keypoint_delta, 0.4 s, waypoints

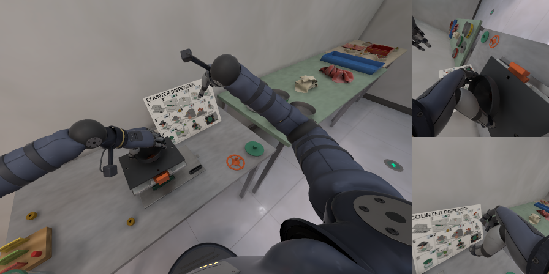R -13 282 532, -36 87 35, 22 -29 93, 43, tips 15 7 124, 15 87 125, 6 44 74, -10 40 66, -22 39 59. L -222 444 342, -17 94 30, -89 -2 -45, 96, tips 16 16 121, 22 -111 122, 4 -106 126, -12 -103 122, -28 -100 105. Base. Head -21 47. Camera 661, 0 73 68, 100 0 0

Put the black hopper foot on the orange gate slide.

R499499500501499504499502496t499500500i500500500m500500499r500500500l500500500 L495501498510504505502496501t494472503i499525506m500515500r500503501 B500500500
